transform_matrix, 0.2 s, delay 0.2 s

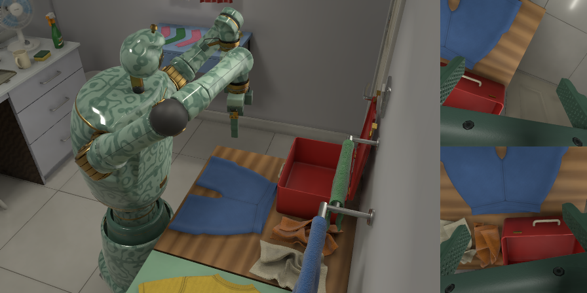R 447 38 317, -1 0 -100, -17 99 0, 110. L 363 214 361, -1 0 -100, -17 99 0, 110. Base. Camera 773 -945 1026, -29 74 -61, 94 34 -4
right matrix: -0.986 -0.166 -0.008 0.447 -0.166 0.986 0.000 0.038 0.008 0.002 -1.000 0.317; gripper: 0.110
left matrix: -0.985 -0.171 -0.006 0.363 -0.171 0.985 -0.003 0.214 0.006 -0.002 -1.000 0.361; gripper: 0.110
base: 0.000 0.000 0.000

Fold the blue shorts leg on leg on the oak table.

right matrix: -0.986 -0.167 -0.002 0.442 -0.167 0.986 0.000 0.038 0.002 0.001 -1.000 0.320
left matrix: -0.985 -0.171 0.000 0.357 -0.171 0.985 -0.003 0.214 0.001 -0.003 -1.000 0.363
base: -0.053 0.000 0.003
